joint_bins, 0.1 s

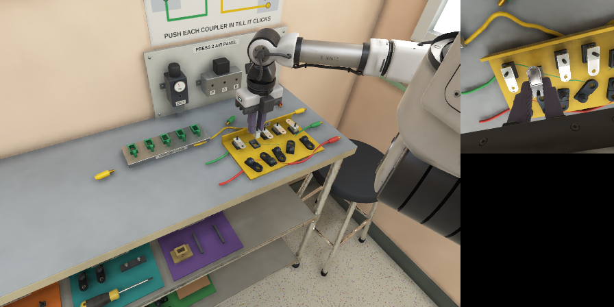R joints 58 83 -97 112 -99 86 -136, 694 -13 68, 0 0 -100, 19 -98 0, 17. Torso joints 688. Base. Camera 134 255 561, 68 -24 -69, -30 -95 3

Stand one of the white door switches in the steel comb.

124 129 130 128 130 130 137 0 128 128 128 128
